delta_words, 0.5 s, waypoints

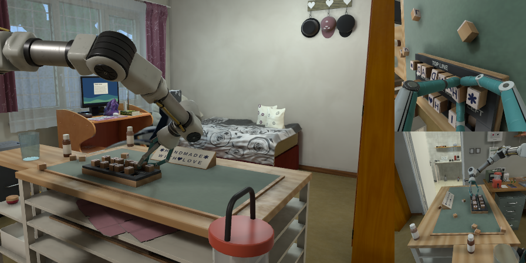R -195 334 1213, -57 70 44, 26 66 -71, 19, tips 0 -6 200, 6 3 199, -30 18 202. Base. Camera 398, 0 17 99, 100 0 0

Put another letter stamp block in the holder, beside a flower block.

R right 5 down 8 away 1 tipleft 10 close 3t500500499i497499499m503498500 B500500500
